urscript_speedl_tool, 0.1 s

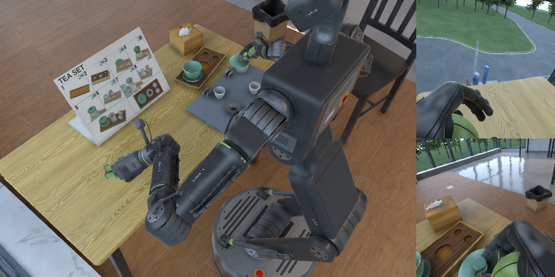R 156 1022 1264, -70 71 8, 12 0 99, 6, tips 15 32 124, 16 62 125, 7 45 63, -10 43 56, -22 42 51. L -295 1002 682, -53 70 48, 67 0 74, 31, tips 15 -24 124, 24 -70 125, 6 -70 125, -10 -40 66, -21 -39 60. Base. Camera 1158, 1 78 62, 100 -1 0

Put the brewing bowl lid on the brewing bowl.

speedl(in_tool([0.183, -0.029, 0.171, -0.29, -0.02, 0.28]), a=5) # right
rq_move(255) # right
set_thumb([0.000, 0.000, 0.000]) # right
set_index([0.000, 0.000, 0.000]) # right
set_middle([0.000, 0.000, 0.000]) # right
set_ring([0.000, 0.000, 0.000]) # right
set_little([0.000, 0.000, 0.000]) # right
speedl(in_tool([0.000, 0.000, 0.000, 0.00, 0.00, 0.00]), a=5) # left
rq_move(173) # left
set_thumb([0.000, 0.000, 0.000]) # left
set_index([0.000, 0.000, 0.000]) # left
set_middle([0.000, 0.000, 0.000]) # left
set_ring([0.000, 0.000, 0.000]) # left
set_little([0.000, 0.000, 0.000]) # left
set_base([0.000, 0.000, 0.00])
